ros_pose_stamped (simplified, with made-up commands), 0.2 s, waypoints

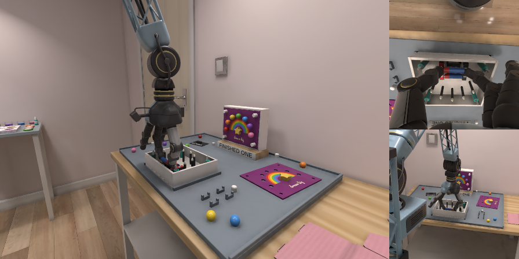R 656 -11 72, 0 3 -100, -22 98 3, 47, tips 0 -36 176, 30 117 164, 0 34 178, -30 116 164. Camera 521 -548 280, 39 90 -22, 92 -40 -1
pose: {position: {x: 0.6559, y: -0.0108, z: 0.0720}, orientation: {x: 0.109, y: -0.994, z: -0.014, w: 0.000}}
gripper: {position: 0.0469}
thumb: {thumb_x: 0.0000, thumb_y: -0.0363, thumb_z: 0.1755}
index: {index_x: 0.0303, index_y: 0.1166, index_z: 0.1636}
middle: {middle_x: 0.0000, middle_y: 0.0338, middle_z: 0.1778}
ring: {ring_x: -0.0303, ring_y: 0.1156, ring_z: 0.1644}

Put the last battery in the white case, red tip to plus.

pose: {position: {x: 0.6561, y: -0.0107, z: 0.0652}, orientation: {x: 0.109, y: -0.994, z: -0.014, w: 0.000}}
gripper: {position: 0.0319}
thumb: {thumb_x: 0.0000, thumb_y: -0.0350, thumb_z: 0.1759}
index: {index_x: 0.0303, index_y: 0.1165, index_z: 0.1635}
middle: {middle_x: 0.0000, middle_y: 0.0305, middle_z: 0.1771}
ring: {ring_x: -0.0303, ring_y: 0.1155, ring_z: 0.1645}
